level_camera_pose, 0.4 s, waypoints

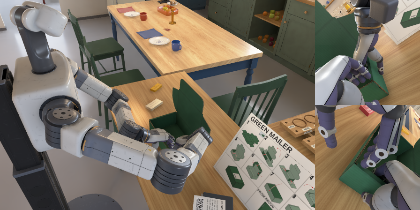R 98 893 797, 0 100 0, -44 0 90, 4, tips 14 45 122, 20 63 124, 4 64 124, -12 63 120, -28 63 109. L 19 834 777, 23 97 10, -87 25 -43, 46, tips 15 -17 124, 21 -78 126, 4 -77 125, -12 -77 121, -28 -79 110. Base. Camera 1700, -1 60 80, 100 2 0
R525723449500600500456500590004t500500500i500500500m500500500r500500500l500500500 L505709444523597510413525457046t500500500i500500500m500500500r500500500l500500500 B500500500

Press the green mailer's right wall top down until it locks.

R525724450500600500456499590000t501505497i500497499 L505706446518598509412521457073t500516500i502484501m500484500r500484500l500486498
